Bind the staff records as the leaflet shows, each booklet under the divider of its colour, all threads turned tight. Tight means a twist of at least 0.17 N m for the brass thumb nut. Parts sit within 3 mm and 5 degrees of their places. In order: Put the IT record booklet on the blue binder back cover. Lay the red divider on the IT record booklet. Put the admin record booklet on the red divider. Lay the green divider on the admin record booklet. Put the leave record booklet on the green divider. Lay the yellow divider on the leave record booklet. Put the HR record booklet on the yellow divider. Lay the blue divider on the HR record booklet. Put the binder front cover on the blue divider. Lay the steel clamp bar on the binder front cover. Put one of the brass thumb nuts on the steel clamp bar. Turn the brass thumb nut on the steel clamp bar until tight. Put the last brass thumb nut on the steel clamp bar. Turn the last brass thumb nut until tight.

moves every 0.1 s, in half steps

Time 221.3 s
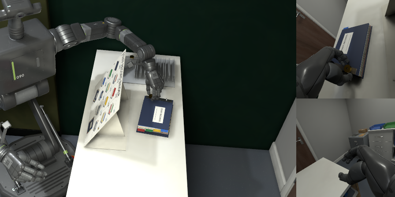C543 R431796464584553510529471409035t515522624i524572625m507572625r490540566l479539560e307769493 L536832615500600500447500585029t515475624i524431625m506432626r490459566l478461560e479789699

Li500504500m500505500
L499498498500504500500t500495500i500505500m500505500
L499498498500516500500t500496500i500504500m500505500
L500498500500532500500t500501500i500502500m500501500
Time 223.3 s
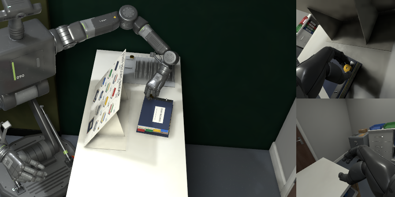C543 R432796464584553510529471409035t515522624i524572625m507572625r490540566l479539560e307769493 L536832615500600500568500573016t515469624i524438625m506438625r490458556l478458551e499757676

L497498500500548500500t500485495
L498498501500554500500t500484495
L498498501500560500500m500507497
L498498501500568500500t501483495i499508498m500508497
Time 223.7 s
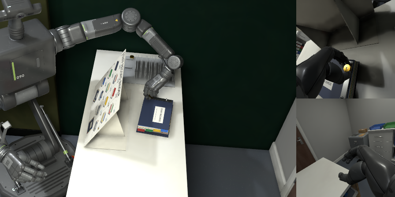C543 R432796464584553510529471409035t515522624i524572625m507572625r490540566l479539560e307769493 L536832615500600500590500543016t515469624i524437625m506438625r490457556l478458551e503754665

L498498501500582500500
L498498501502596499500t501482494i498509497
L498498501502606499500t501483494
L498498501500606500500
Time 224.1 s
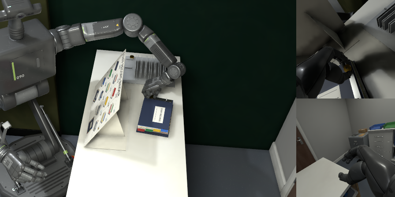C543 R432796464584553510529471409035t515522624i524572625m507572625r490540566l479539560e307769493 L536832615500600500598500480016t515469624i524437625m506438625r490457556l478458551e506753651

L498498501500572500500
L498498501500534500500
hold
Lt500482494m499509496
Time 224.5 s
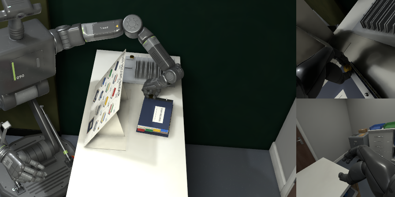C543 R432796464584553510529471409035t515522624i524572625m507572625r490540566l479539560e307769493 L536832615500600500591500458016t516469624i524437625m506438625r490457556l478458551e507752647

hold
L498498501500488500500t500491497i499505498m500505498
L497498500500466500500t501500500i501500500m501500500
L497498500499436498500t501501500i500499500m501499500
